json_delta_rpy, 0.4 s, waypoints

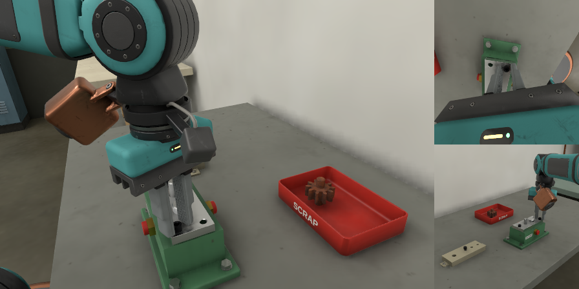R 380 -353 90, 0 0 -100, -98 -22 0, 19. Camera 279 -635 323, 47 78 -42, 84 -54 -7

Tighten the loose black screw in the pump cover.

{"arm": {"position": {"x": -0.1, "y": -0.7, "z": 0.7}, "rotation": {"roll": 0.0, "pitch": 0.2, "yaw": 16.0}, "grip": 0.00}}
